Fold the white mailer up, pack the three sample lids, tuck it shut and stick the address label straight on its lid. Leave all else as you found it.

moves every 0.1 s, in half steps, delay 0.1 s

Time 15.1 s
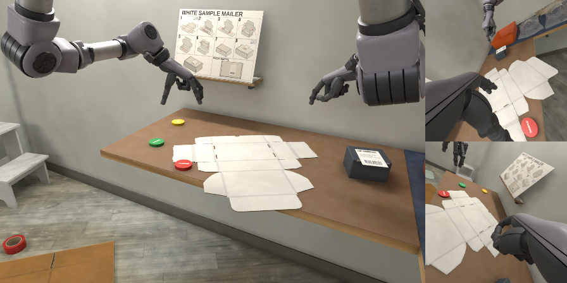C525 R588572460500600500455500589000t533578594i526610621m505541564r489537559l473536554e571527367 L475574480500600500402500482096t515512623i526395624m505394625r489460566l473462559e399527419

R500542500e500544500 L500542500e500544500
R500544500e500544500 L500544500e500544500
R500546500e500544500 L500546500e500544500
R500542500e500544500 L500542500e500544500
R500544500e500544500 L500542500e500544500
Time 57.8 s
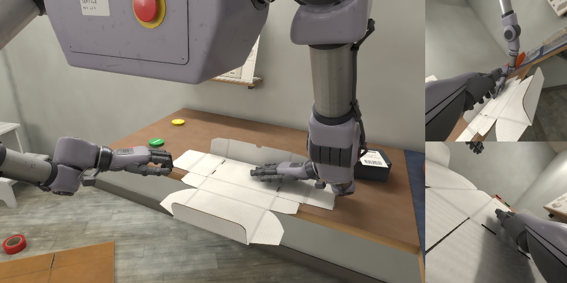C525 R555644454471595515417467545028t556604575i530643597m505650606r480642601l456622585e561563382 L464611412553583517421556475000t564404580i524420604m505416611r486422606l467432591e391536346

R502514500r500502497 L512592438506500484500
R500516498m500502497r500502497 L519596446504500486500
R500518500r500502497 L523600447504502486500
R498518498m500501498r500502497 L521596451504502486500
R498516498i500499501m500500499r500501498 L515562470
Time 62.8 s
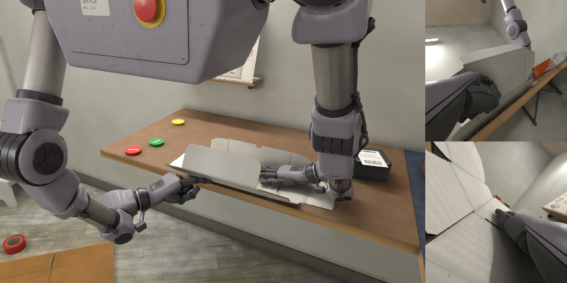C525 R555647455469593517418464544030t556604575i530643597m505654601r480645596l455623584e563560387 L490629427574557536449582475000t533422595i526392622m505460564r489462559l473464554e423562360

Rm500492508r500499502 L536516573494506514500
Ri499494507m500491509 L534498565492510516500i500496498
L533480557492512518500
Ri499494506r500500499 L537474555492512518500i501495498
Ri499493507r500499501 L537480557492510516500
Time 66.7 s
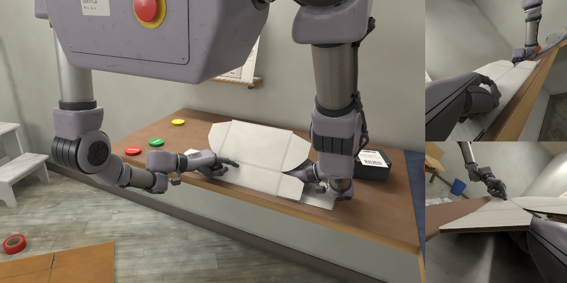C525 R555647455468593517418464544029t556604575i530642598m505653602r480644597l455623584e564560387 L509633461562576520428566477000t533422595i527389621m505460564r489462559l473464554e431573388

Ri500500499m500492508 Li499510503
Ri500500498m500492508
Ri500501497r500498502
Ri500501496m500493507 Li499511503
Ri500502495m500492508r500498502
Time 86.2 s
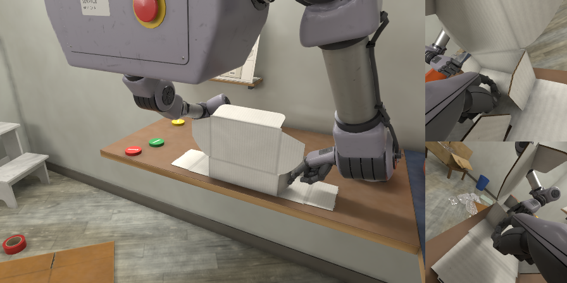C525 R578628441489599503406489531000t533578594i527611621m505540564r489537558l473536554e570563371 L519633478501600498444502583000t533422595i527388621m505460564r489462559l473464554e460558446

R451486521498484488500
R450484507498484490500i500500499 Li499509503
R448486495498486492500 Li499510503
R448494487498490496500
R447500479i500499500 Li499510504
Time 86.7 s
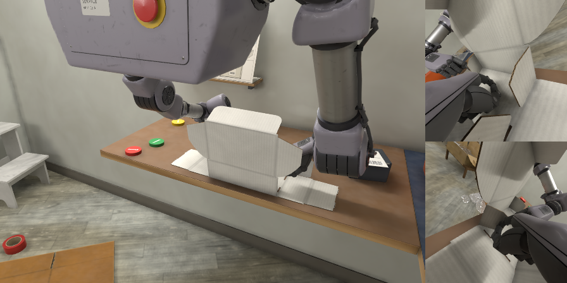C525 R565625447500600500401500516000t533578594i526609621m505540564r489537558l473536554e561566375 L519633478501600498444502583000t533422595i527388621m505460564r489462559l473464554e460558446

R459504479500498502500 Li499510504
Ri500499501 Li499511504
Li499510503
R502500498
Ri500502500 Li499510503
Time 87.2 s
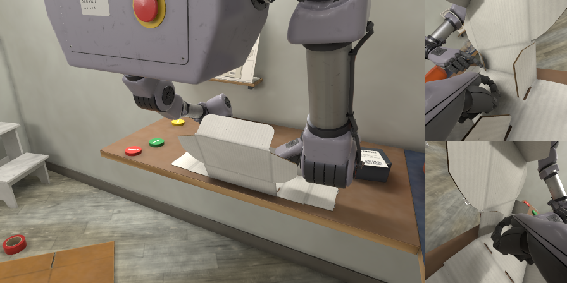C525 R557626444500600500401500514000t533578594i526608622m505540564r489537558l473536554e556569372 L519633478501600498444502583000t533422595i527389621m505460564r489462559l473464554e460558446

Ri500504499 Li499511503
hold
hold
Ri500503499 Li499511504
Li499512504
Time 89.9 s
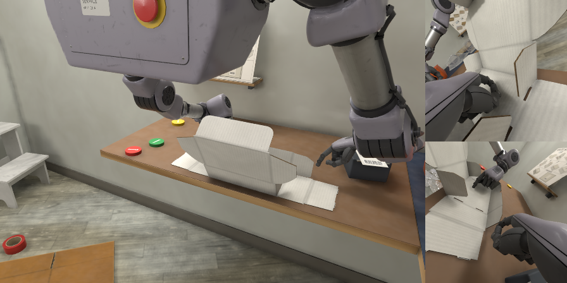C525 R602623456499600500431499573000t533578594i527611621m505540564r489537558l473536554e581556376 L519633478501600498444502583000t533422595i526390621m505460564r489462559l473464554e460558446

R452514499500498498500
R457504465502492498500
R461500447500490500500
R453502447500492500500 Li499514504
R443506461i500499500
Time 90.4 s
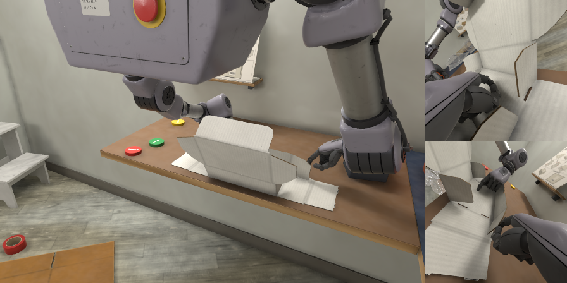C525 R592624451500600500429500571000t533578594i526610621m505540564r489537558l473536554e574561371 L519633478501600498444502583000t533422595i526390621m505460564r489462559l473464554e460558446

R433508474500500500500 Li499514504
R432510486500508502500
R434508498500518502500
R440508507500526500500i500501500
R444506515500532500500
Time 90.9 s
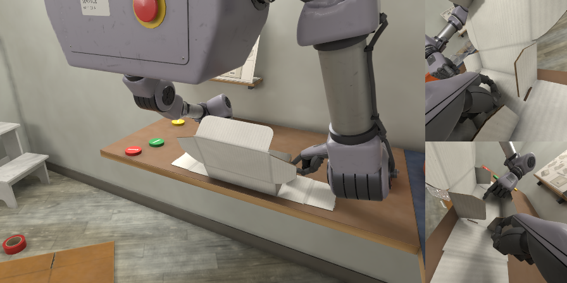C525 R576626447500600500435500576000t533578594i526608622m505540564r489537558l473536554e564568360 L519633478501600498444502583000t533422595i526390621m505460564r489462559l473464554e460558446

R450506519500536500500
R457504523500540500500i500502499
R463506529500538500500i500503499 Li499514505
R467506537500538502500
R479504533502528500500i500503499
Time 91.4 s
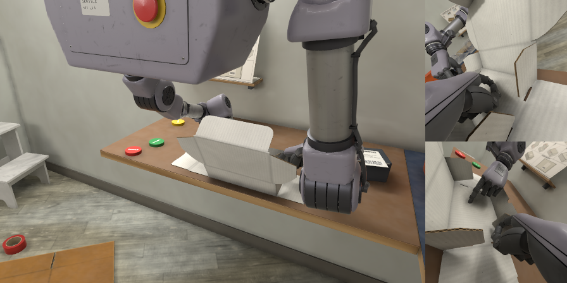C525 R564628453500600500463500593000t533578594i526609621m505540564r489537558l473536554e552572357 L519633478501600498444502583000t533422595i526390622m505460564r489462559l473464554e460558446

R490502516 Li499513504
R498502502 Li499512504
R500502498500500500500
hold
hold
R502500500i500501500 Li499512503
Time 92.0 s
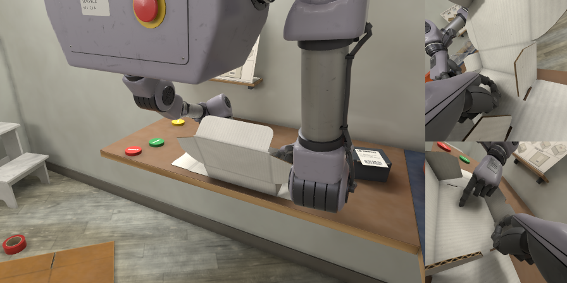C525 R562628457500600501472499596000t533578594i527611621m505540564r489537558l473536554e547573359 L519633478501600498444502583000t533422595i526390622m505460564r489462559l473464554e460558446

hold
hold
Li499513503
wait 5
Li499513504
hold
hold
hold
Ri500500499
R504492492500494500500
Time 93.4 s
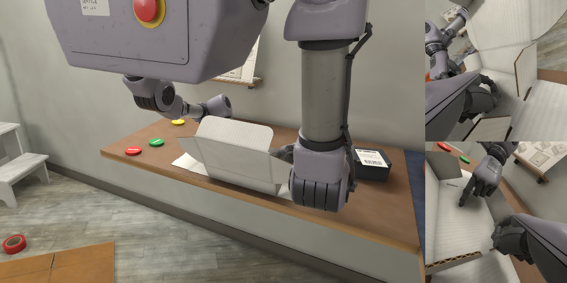C525 R562628457500600500472500596000t533578594i527611621m505540564r489537558l473536554e547573359 L519633478501600498444502583000t533422595i526390621m505460564r489462559l473464554e460558446

R511478478500484500500i500499500
R523462471500474500500i500499500 Li499514504
R533450477498466500500i500498501
R538436489498468500500
R536424499500476500500i500501500
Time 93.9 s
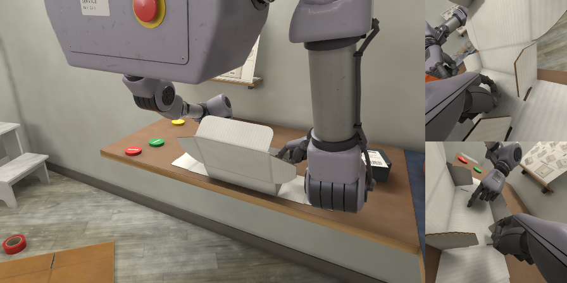C525 R567620452500600500454500589000t533578594i526609621m505540564r489537558l473536554e554571357 L519633478501600498444502583000t533422595i526390621m505460564r489462559l473464554e460558446

R535436523500490500500
R536466563500504502500
R538496593498512502500
R536514599498514500500
R528534575500512498500
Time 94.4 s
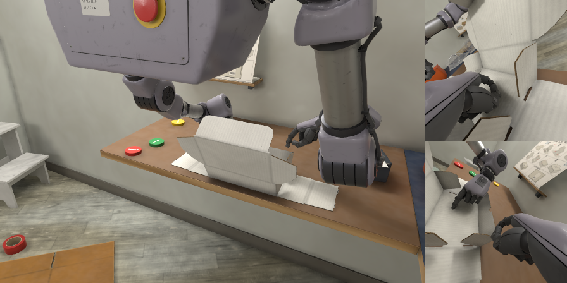C525 R576610465499600500452500588000t533578594i526610621m505540564r489537558l473536554e563567369 L519633478501600498444502583000t533422595i526390621m505460564r489462559l473464554e460558446

R513562538
R496568492500500500500
R481542460500496500500
R475510447502492498500
R475496445502490498500
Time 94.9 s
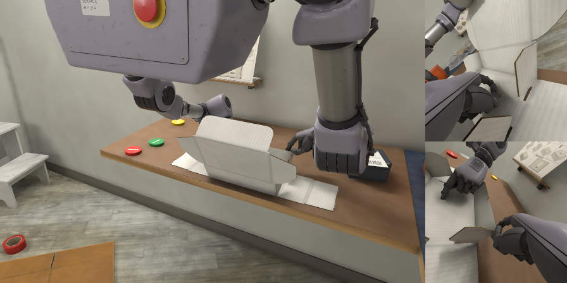C525 R578621469499600499454500589000t533578594i526610621m505540564r489537558l473536554e563565377 L519633478501600498444502583000t533422595i526390621m505460564r489462559l473464554e460558446

R479496449500498500500
R487498452498510500500
R491500454498520500500
R493502454500524500500
R489502452500526502500i500498501
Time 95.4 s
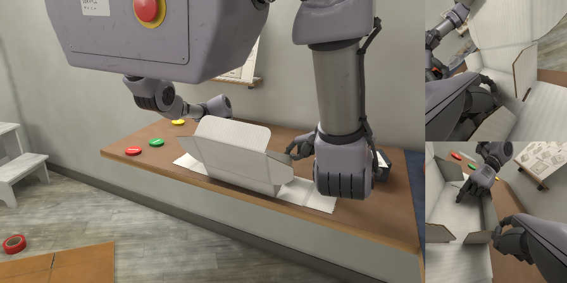C525 R573620457500600500460500592000t533578594i527612620m505540564r489537558l473536554e559569363 L519633478501600498445502583000t533422595i527389621m505460564r489462559l473464554e460558446

R487502452500524502500
R485502456500524500500
R485502456500524500500i500497502 Li498516505
R485502464500518500500 Li498517505
R491502478i500496502
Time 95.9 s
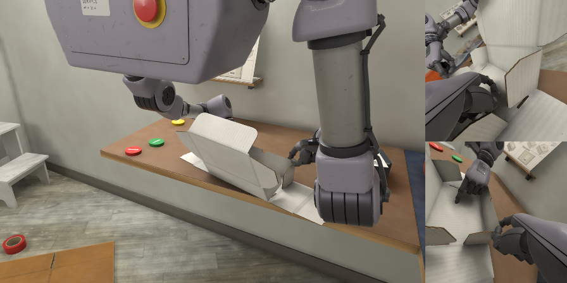C525 R571620446500600500482500598000t533578594i527612621m505540564r489537558l473536554e555571348 L519633477501600498445502583000t533422595i527388620m505460564r489462559l473464554e460558446

Ri500497501 Li498518505
hold
R496502498i500497501 Li498519505
Ri500496501
Ri500495502 Li498520505
Ri499495502
hold
R506500506500502500500 Li498520506
R523494521500504500500
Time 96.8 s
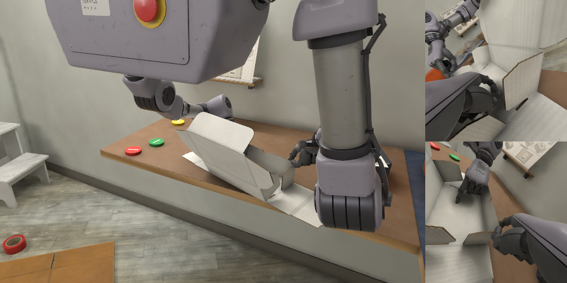C525 R570620445500600500484500599000t533578594i526610621m505540564r489537558l473536554e554571345 L519633477501600498445502583000t533422595i527388621m505460564r489462559l473464554e460558446

R533472525500506500500 Li498521506
R532438515502508500500i500501499 Li498520505
R525438475506510500500i500503499 Li498519505
R518472428512510500500
R511508392516510502500i500502499
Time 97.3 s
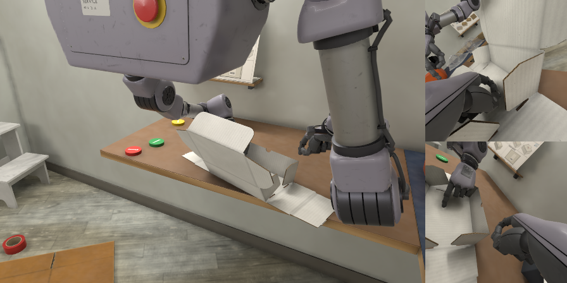C525 R577610445500600503491497600000t533578594i526609622m505540564r489537558l473536554e561569345 L519633478501600498444502583000t533422595i526390622m505460564r489462559l473464554e460558446

R509524380520508502500
R509528380522508501500 Li498518504
R505530378522510501500
R499530390522512501500
R490528412522512499500
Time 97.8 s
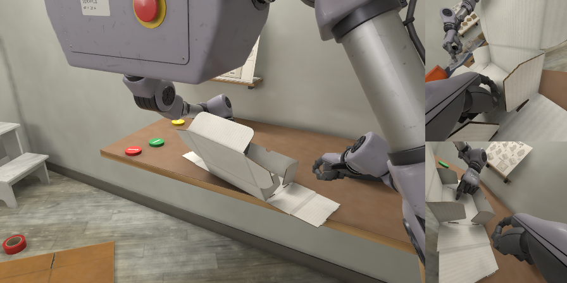C525 R579615416500598520499480598000t533578594i526610621m505540564r489537558l473536554e566556310 L519633478501600497444503583000t533422595i526391622m505460564r489462559l473464554e460558446

R482524432520512498500
R478524439520514498500 Li499516503
R477526441518516496500
R473528445518516496500
R471528447518516494500
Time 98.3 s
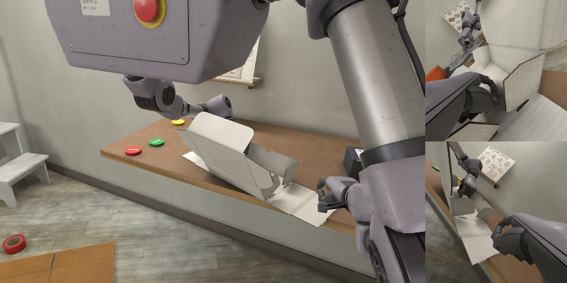C525 R574620400504593537509463592000t533578594i526610621m505540564r489537558l473536554e547551294 L519633478501600497444503583000t533422595i526391621m505460564r489462559l473464554e460558446

R467532441522518493500
R460534433526520493500 Li498517504
R454538427528524495500
R452538423530526493500
R462530437524522493500 Li498518504
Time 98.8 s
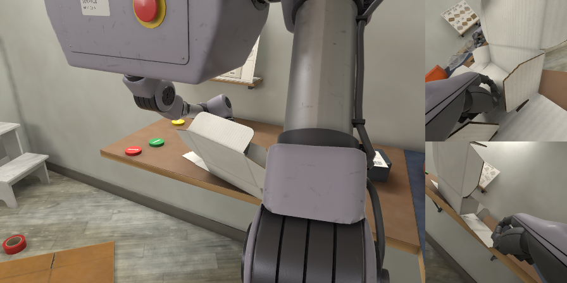C525 R565627385515582555522443579000t533578594i526610621m505540564r489537558l473536554e519550293 L519633478501600498444503583000t533422595i526391621m505460564r489462559l473464554e460558446

R479518463
Li498518505
hold
hold
Li498517505
hold
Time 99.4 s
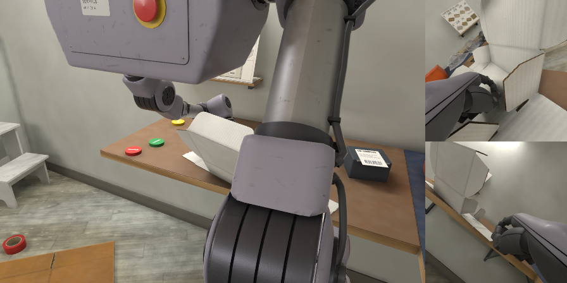C525 R562630379522577560526436572000t533578594i526610621m505540564r489537558l473536554e511549294 L519633478501600498444503583000t533422595i526390622m505460564r489462559l473464554e460558446

R496500500
hold
Li499516504
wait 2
R500502500t500499502
Rt499485515i500499501m500498511r500498505l500499501
R500500500t493456530i500497502m500510540r501497525l501496515
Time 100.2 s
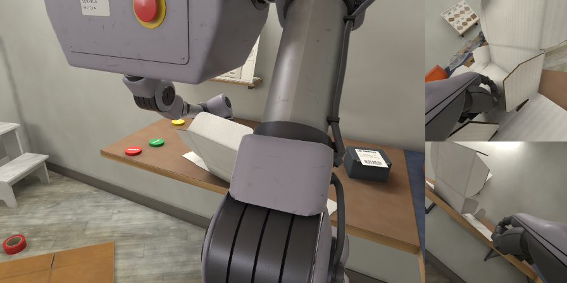C525 R561630379522577560526436572000t533577595i526610621m505540564r489537558l473536554e511549294 L519633478501600498444503583000t533422595i526390622m505460564r489462559l473464554e460558446

Rt488429529i499494504m500541558r499526557l499507541 Li499515503
Rt486430516m500565548r496563558l493541553
Rt487449501i500498501m500557523r495565537l486568533
Rt492473495l488556510
Rt496488497m500511499r498518498l494527496 Li499516504
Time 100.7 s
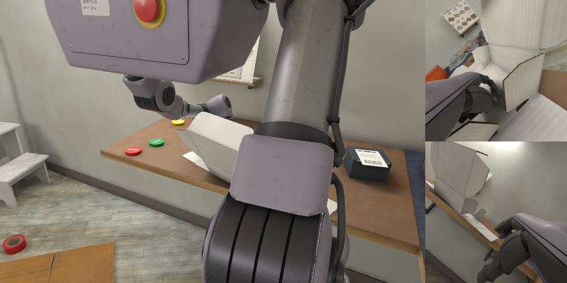C525 R561630379522577560526436572091t517496625i526604625m505600626r485593624l464583609e511549294 L519633478501600498444502583000t533422595i526390621m505460564r489462559l473464554e460558446

Rr499510499l498508497
hold
Rl499503499
Rt500513501i501505498m500487500r501491501l502491504 Li498517504
Rt498521503i500504499m500484501r501490502
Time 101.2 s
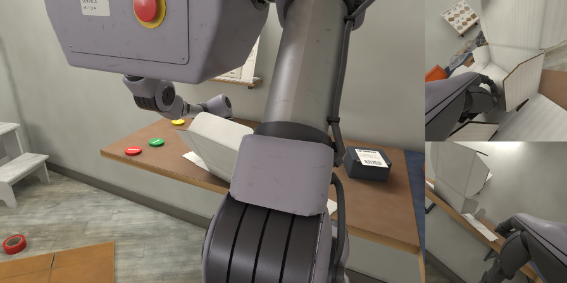C525 R561630379522577560526436572096t515488623i526602626m505606625r484606622l461600604e511549294 L519633478501600498444502583000t533422595i526390621m505460564r489462559l473464554e460558446

Rt499537503m500485501r501490501l502489504 Li498517505
Rt500534500i500502499m500491500r501493500
Rt501526498i500498500
Ri500496501m500498499r500495499 Li499516504
Ri499494501r500495499
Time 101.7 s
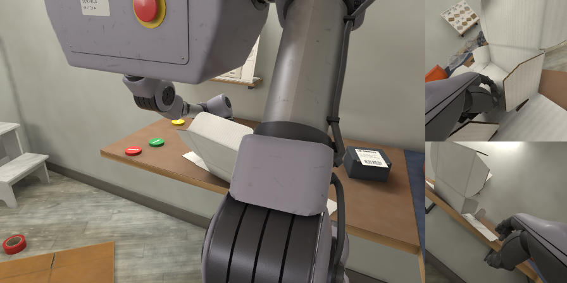C525 R561630379522577560526436572051t514529626i526604625m505587626r485593623l463588609e511549294 L519633478501600498444502583000t533422595i526390621m505460564r489462559l473464554e460558446

Ri499493502r500495499
Ri499494501
Ri499495500
hold
Ri500497500
Ri500495500
Ri499494500
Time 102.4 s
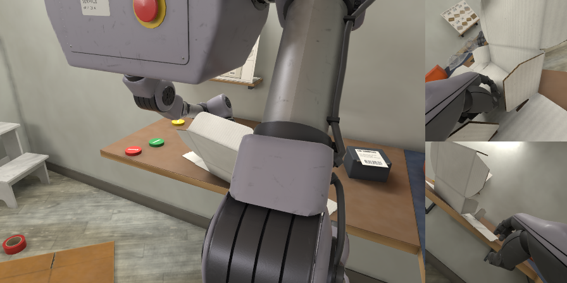C525 R561630379522577560526436572041t515534624i525593626m505587625r486587622l463587609e511549294 L519633478501600498444502583000t533422595i526390621m505460564r489462559l473464554e460558446

hold
Ri500497499
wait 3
Li499515505
hold
hold
Li499514504
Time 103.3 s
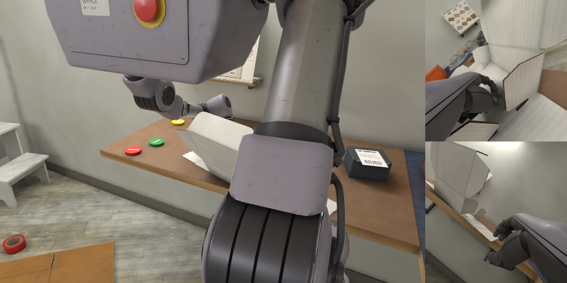C525 R561630379522577560526436572037t515534624i524586625m505587625r486587622l463587609e511549294 L519633478501600498444502583000t533422595i526390622m505460564r489462559l473464554e460558446

Li499516504
hold
Li499515504
R502518508504500498500 Li499514503
R509548524510500496500
R507572538514502496500
R499580540514508496500
R497568542512510498500
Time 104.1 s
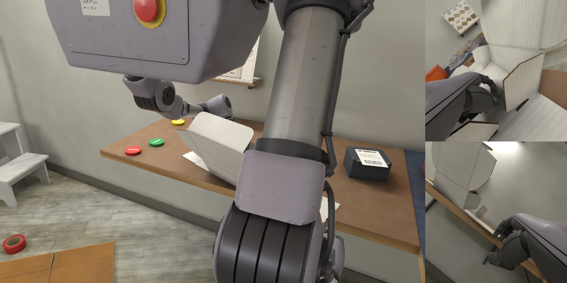C525 R562640384524571566525430567037t515534624i524586625m505587625r486587622l463587609e513556302 L519633478501600498444502583000t533422595i526390621m505460564r489462559l473464554e460558446

R509544550506508498500
R523510549
R527478537500496500500
R525458521498486500500
R524448511498474500500 Li499515505
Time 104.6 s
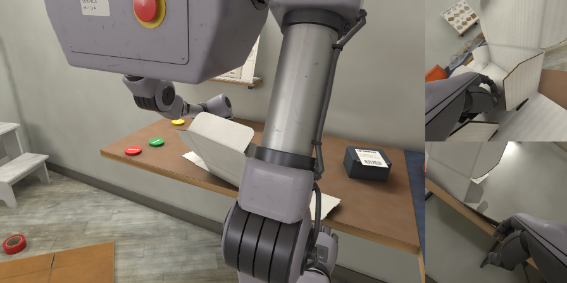C525 R566644395527568568525427563037t515534624i524586625m505587625r486587622l463587609e516565316 L519633478501600498444502583000t533422595i526390621m505460564r489462559l473464554e460558446

R520446510498466500500
R516448512498464500500m500501500
R512450516498462502500
R511454522498462502500i500502501
R509456528498460500500i500503501
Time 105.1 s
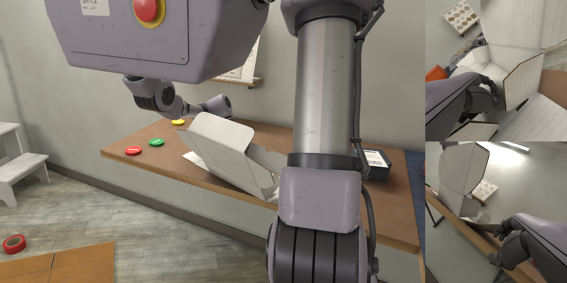C525 R570631399506570571506428570037t515534624i524585625m505587625r486587622l463587609e527562307 L519633478501600498444502583000t533422595i526390622m505460564r489462559l473464554e460558446

R505460532498462500500i500504501
R501464536496462500500i500503500
R497470542496462500500i500501499 Li499514503
R493474546496460500500
R491478548496460498500i500498499m500499500
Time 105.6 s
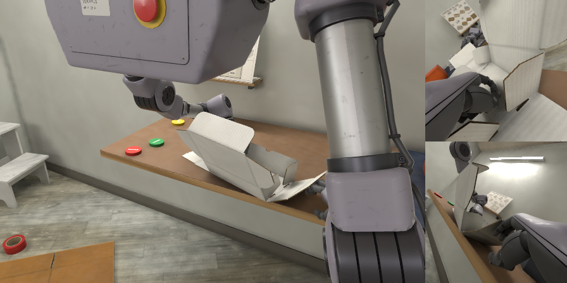C525 R569622408482572567481431570039t515534624i524589626m505587625r486587622l463587609e543562308 L519633478501600498444502583000t533422595i526390622m505460564r489462559l473464554e460558446

R491480550492462498500i500498500
R491484552490464496500i500498500
R489484554488464494500 Li499514504
R489484556486464492500m500502500
R485482560484468488500m500503500
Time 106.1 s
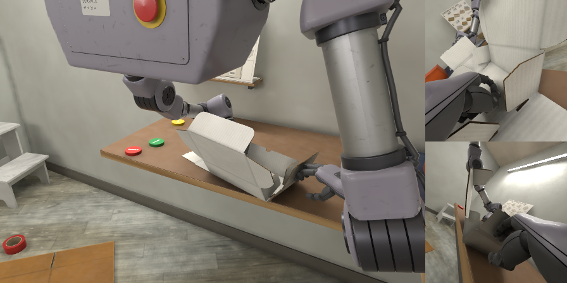C525 R567618419466577554459436565037t515534624i524586625m505585625r486587622l463587609e554566321 L519633478501600498444502583000t533422595i526390621m505460564r489462559l473464554e460558446

R482480564482472484500m500504500
R472480563480478483500m500505500
R462478565478486481500
R463482549482494482500
R479490527m500502500
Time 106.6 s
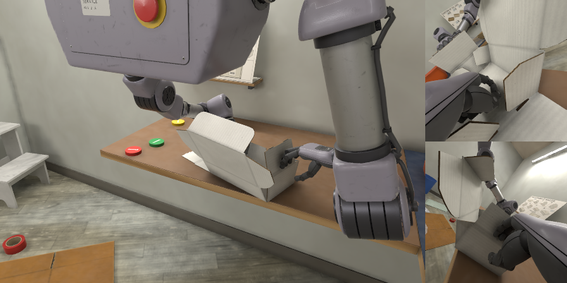C525 R560614436469590530436457564037t515534624i524585625m505587625r486587622l463588609e559569338 L519633478501600498444502583000t533422595i526390621m505460564r489462559l473464554e460558446

Ri500503500
R498500500i500505500m500503501
Ri501506500 Li499513504
Ri501507500
Ri501507500m500502501
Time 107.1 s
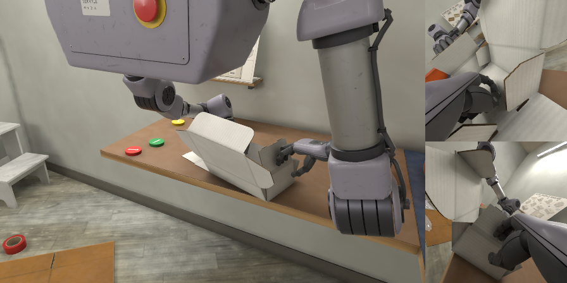C525 R559613437471592528435460565038t515534624i524586625m505588626r486587622l463588609e558570340 L519633478501600498444502583000t533422595i526391621m505460564r489462559l473464554e460558446

Rm500501501
Rm500499500
Ri500504500m500497499
Ri500503499 Li499512504
Ri500502499m500499499
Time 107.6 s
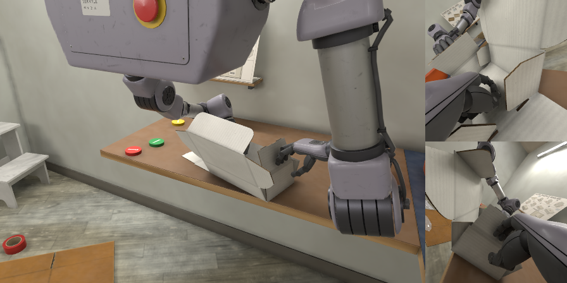C525 R559613437471591528435460565038t515534624i524588626m505587626r486587622l463588609e558570340 L519633478501600498444502583000t533422595i526390621m505460564r489462559l473464554e460558446

Ri500501499
Ri500501499m500501500
Ri500501500
Li499512504
R506498490i500501501
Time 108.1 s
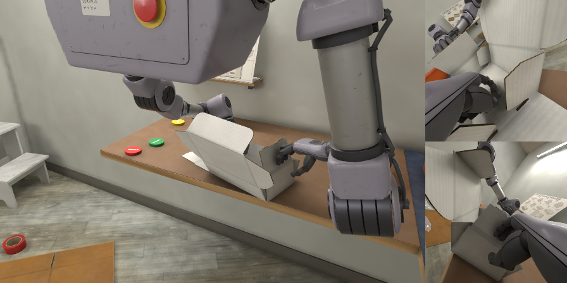C525 R559613437471591529435459564037t515534624i524586625m505586625r486587622l463588609e558570340 L519633478501600498444502583000t533422595i526390622m505460564r489462559l473464554e460558446

R519492476i500499501 Li499511503
R531488465502500502500i500499501 Li499513503
R537484461i500499500m500501500
R537484461502500504500i500501500 Li499512503
R535484461m500502501
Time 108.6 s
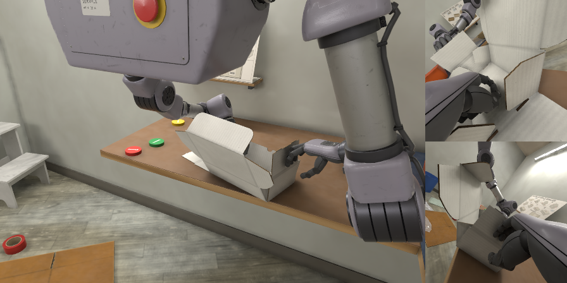C525 R565610431470591530436458564037t515534624i524586626m505587625r486587622l463588609e562567335 L519633478501600498444502583000t533422595i526390621m505460564r489462559l473464554e460558446

R527488469502500502500 L500504500508508504500
R514494482m500501500 L510484500508524504500
Rm500499500 L516464502506536504500
Rm500499499 L520448506504540502500i500504501
R500500502 L510434512i501492498
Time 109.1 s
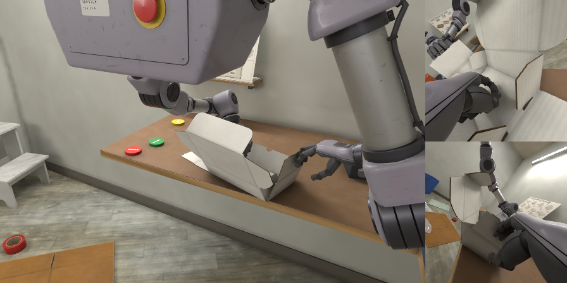C525 R570608425469590531437456563038t515534624i524587626m505587626r486587622l463588609e567564329 L521628478500600500459500591000t533422595i525401624m505460564r489462559l473464554e464556447

L492418520500496500500i501490497
L469412531500472502500i501491497
L461410535498462500500
L451424541494460498500
L433444554492460494500i500499500
